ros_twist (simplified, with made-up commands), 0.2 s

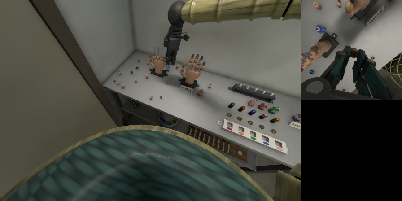R 680 153 957, -1 0 -100, -91 -41 1, 17. Camera 116 29 1367, 51 23 -83, 41 -91 0

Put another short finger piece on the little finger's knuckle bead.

twist: {linear: {x: 0.092, y: 0.098, z: 0.084}, angular: {x: -0.01, y: 0.03, z: -0.74}}
gripper: {position: 0.000}
